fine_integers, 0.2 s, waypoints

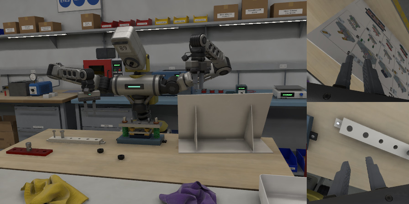R 331 -175 151, 0 1 -100, 59 -81 -1, 29. L 333 395 296, 0 0 -100, -66 75 0, 19. Base. Camera 1564 522 467, -95 -27 -19, -26 96 -4
33055,-17533,15137,-29800,-9701,-9,2897,33334,39504,29636,-11015,29377,24,1937,0,0,0

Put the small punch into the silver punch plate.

34375,-23704,12937,-30684,-6961,-20,2897,33347,39500,29592,-11019,29379,47,1937,-6,-1,-3
